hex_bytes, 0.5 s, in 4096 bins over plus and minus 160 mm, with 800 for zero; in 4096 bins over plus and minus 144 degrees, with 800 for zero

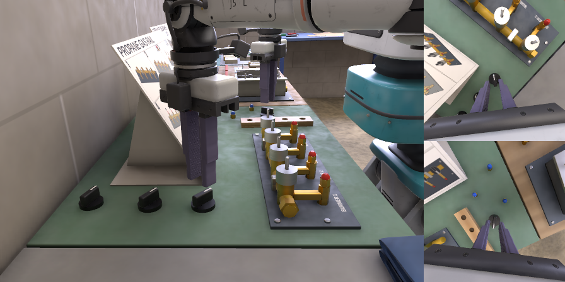R 161 257 979, 0 100 0, 63 0 78, 26. L -26 255 487, 0 100 0, 69 0 -72, 26. Base. Camera 316, -1 37 93, 100 3 0

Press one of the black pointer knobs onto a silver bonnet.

800800800800800800CC58027F88107FD8027FFCC5800800800
